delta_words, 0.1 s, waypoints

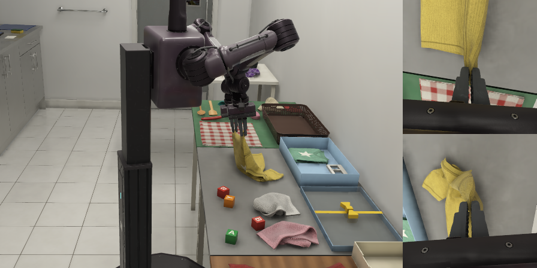R 202 694 1799, 16 99 1, -98 16 -6, 4. L 188 773 2041, 16 99 1, -98 16 -6, 3. Base. Camera 1705, 2 37 93, 100 -4 0

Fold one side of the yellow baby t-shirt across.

R left 18 down 18 near 2 tipright 2 open 2 L left 18 down 18 near 2 tipright 3 close 3 B500500500
